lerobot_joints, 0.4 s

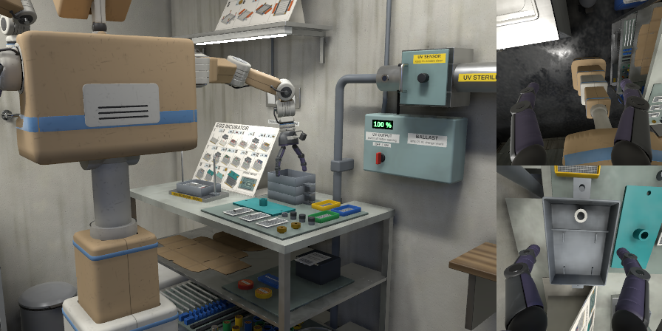R joints 95 55 112 65 63 19 53, 110 -731 121, -14 -1 -99, -7 100 0, 124, tips 0 -71 146, 0 70 147. L joints 142 1 -129 82 -60 55 -103, 430 124 398, 1 0 -100, -1 -100 0, 126, tips 0 75 146, 0 -74 147. Torso joints 636. Base. Camera -1223 432 458, 80 -58 -18, -59 -81 -1
{"right_j1.pos": 95.3, "right_j2.pos": 54.7, "right_j3.pos": 111.8, "right_j4.pos": 64.6, "right_j5.pos": 62.9, "right_j6.pos": 19.4, "right_j7.pos": 53.2, "right_grip.pos": 99, "right_thumb_x.pos": 0.0, "right_thumb_y.pos": -71.3, "right_thumb_z.pos": 145.6, "right_index_x.pos": 0.0, "right_index_y.pos": 69.5, "right_index_z.pos": 146.7, "left_j1.pos": 142.0, "left_j2.pos": 1.2, "left_j3.pos": -129.3, "left_j4.pos": 82.3, "left_j5.pos": -60.1, "left_j6.pos": 54.9, "left_j7.pos": -102.6, "left_grip.pos": 100, "left_thumb_x.pos": 0.0, "left_thumb_y.pos": 74.5, "left_thumb_z.pos": 146.0, "left_index_x.pos": 0.0, "left_index_y.pos": -74.1, "left_index_z.pos": 146.5, "t1.pos": 636.1, "forward.pos": 0.0, "left.pos": 0.0, "turn_left.pos": 0.0}

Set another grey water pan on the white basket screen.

{"right_j1.pos": 91.9, "right_j2.pos": 55.4, "right_j3.pos": 116.3, "right_j4.pos": 63.0, "right_j5.pos": 60.8, "right_j6.pos": 18.9, "right_j7.pos": 53.6, "right_grip.pos": 98, "right_thumb_x.pos": 0.0, "right_thumb_y.pos": -69.8, "right_thumb_z.pos": 145.9, "right_index_x.pos": 0.0, "right_index_y.pos": 69.8, "right_index_z.pos": 146.6, "left_j1.pos": 142.0, "left_j2.pos": 1.2, "left_j3.pos": -129.3, "left_j4.pos": 82.3, "left_j5.pos": -60.1, "left_j6.pos": 54.9, "left_j7.pos": -102.6, "left_grip.pos": 100, "left_thumb_x.pos": 0.0, "left_thumb_y.pos": 74.5, "left_thumb_z.pos": 146.0, "left_index_x.pos": 0.0, "left_index_y.pos": -74.1, "left_index_z.pos": 146.5, "t1.pos": 636.1, "forward.pos": 0.0, "left.pos": 0.0, "turn_left.pos": 0.0}
